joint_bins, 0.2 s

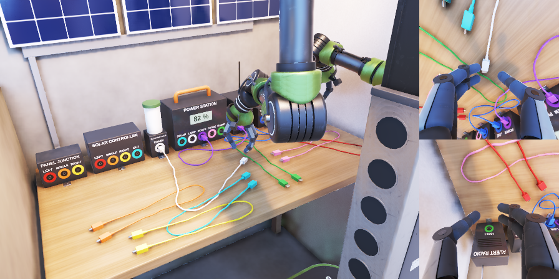R joints -9 -12 114 -41 -97 -84, 418 -244 134, 17 0 -99, 0 100 0, 31, tips 0 -24 145, 12 23 146, -12 23 147. L joints -25 -20 110 -35 -70 -110, 369 147 68, 3 -5 -100, 80 60 0, 30, tips 0 24 146, 12 -23 147, -12 -23 147. Torso joints 734. Base. Camera -452 679 584, 80 -40 -45, -47 -88 -4

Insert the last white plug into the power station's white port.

128 128 128 128 128 128 62 128 128 128 128 128 128 128 128 128 127 128 127 127 128 129 61 128 128 128 128 128 128 128 128 128 128 128 128 128
